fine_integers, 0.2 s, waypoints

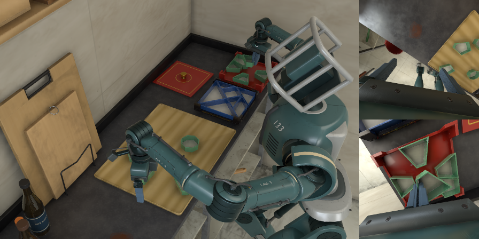R 155 -723 91, 8 -4 -100, 87 -49 9, 2. L 523 246 271, 0 0 -100, 0 -100 0, 110. Base. Camera 311 1091 1301, 9 -74 -66, -99 -12 0
15468,-72311,9124,26462,15426,762,216,52251,24617,27130,31413,8,7,11000,0,0,0

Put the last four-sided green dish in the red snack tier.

14001,-76874,8823,27634,12744,535,25,52251,24616,27120,31416,7,0,11000,2,4,0
